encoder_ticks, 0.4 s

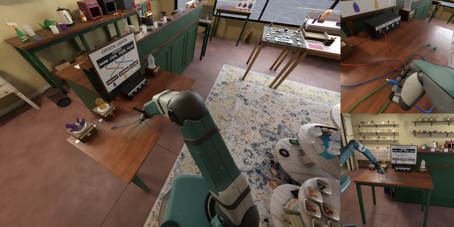R joints -50 44 95 13 64, 433 508 879, -33 45 -83, 93 -1 -37, 2, tips 19 34 106, 19 56 107, 7 45 63. Torso joints 626. Base. Camera 13 192 1577, 60 16 -78, 25 -97 0
1475,2549,3134,2194,2781,2,19,34,106,19,56,107,7,45,63,626,0,0,2048

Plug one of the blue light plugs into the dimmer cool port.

1576,2521,3145,2299,2923,0,18,41,103,21,47,103,7,45,62,626,0,0,2048
